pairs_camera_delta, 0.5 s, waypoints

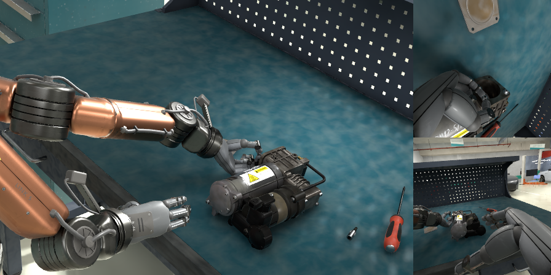R -87 111 1103, -3 -4 100, 99 -11 2, 81, tips 13 -10 103, 18 89 104, 3 90 105, -11 90 102. L 118 37 1445, 100 -4 9, 3 -74 -67, 2, tips 14 -28 90, 15 -48 92, 5 -37 59, -8 -34 53. Camera 874, 9 -84 -54

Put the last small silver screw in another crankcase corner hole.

R: position x=+0 y=+0 z=+0 | L: position x=-3 y=-2 z=+3 rotation rx=+0.0 ry=+0.0 rz=+0.1 grip=-1 thumb thumb_x=+0 thumb_y=+0 thumb_z=+0 index index_x=+0 index_y=-1 index_z=+0 middle middle_x=+0 middle_y=+0 middle_z=+0 ring ring_x=+0 ring_y=+0 ring_z=+1
